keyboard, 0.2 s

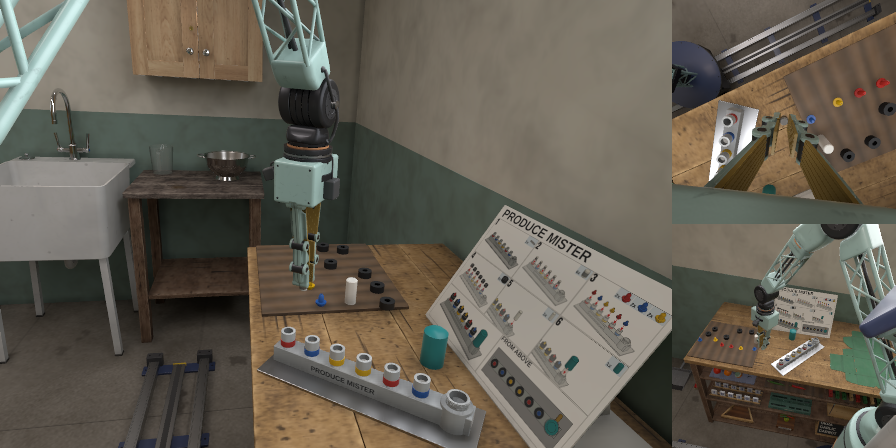R -41 392 811, 1 100 3, 36 -3 93, 15. Base. Camera 1374, 2 33 94, 100 -6 0

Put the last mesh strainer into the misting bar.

> a6 s46 e3 x3
